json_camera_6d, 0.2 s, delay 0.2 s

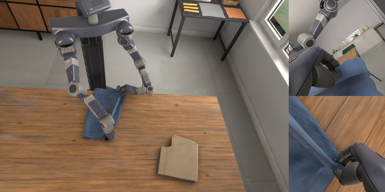R -285 274 1301, -70 39 59, 71 43 55, 0, tips 14 46 121, 21 58 125, 3 57 125, -12 52 122, -28 53 109. L -190 -36 1521, -83 34 45, 56 47 68, 0, tips 17 -48 121, 21 -60 126, 5 -55 125, -13 -51 121, -28 -52 109. Base. Camera 2044, 12 -58 -81
{"right": {"position": [-0.285, 0.274, 1.301], "rotation": [0.041, -0.810, 0.585, 0.710, 0.435, 0.553], "gripper": 0.000, "thumb": [0.014, 0.046, 0.121], "index": [0.021, 0.058, 0.125], "middle": [0.003, 0.057, 0.125], "ring": [-0.012, 0.052, 0.122], "little": [-0.028, 0.053, 0.109]}, "left": {"position": [-0.190, -0.036, 1.521], "rotation": [-0.021, -0.815, 0.579, 0.562, 0.469, 0.682], "gripper": 0.000, "thumb": [0.017, -0.048, 0.121], "index": [0.021, -0.060, 0.126], "middle": [0.005, -0.055, 0.125], "ring": [-0.013, -0.051, 0.121], "little": [-0.028, -0.052, 0.109]}, "base": [0.000, 0.000, 0.000]}

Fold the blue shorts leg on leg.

{"right": {"position": [-0.284, 0.278, 1.306], "rotation": [0.050, -0.810, 0.584, 0.709, 0.440, 0.551], "gripper": 0.000, "thumb": [0.021, 0.078, 0.101], "index": [0.020, 0.033, 0.113], "middle": [0.004, 0.045, 0.119], "ring": [-0.012, 0.052, 0.122], "little": [-0.028, 0.053, 0.109]}, "left": {"position": [-0.182, -0.027, 1.532], "rotation": [-0.023, -0.815, 0.579, 0.579, 0.462, 0.672], "gripper": 0.000, "thumb": [0.021, -0.079, 0.101], "index": [0.020, -0.032, 0.113], "middle": [0.005, -0.044, 0.119], "ring": [-0.013, -0.051, 0.122], "little": [-0.028, -0.052, 0.109]}, "base": [0.000, 0.000, 0.000]}
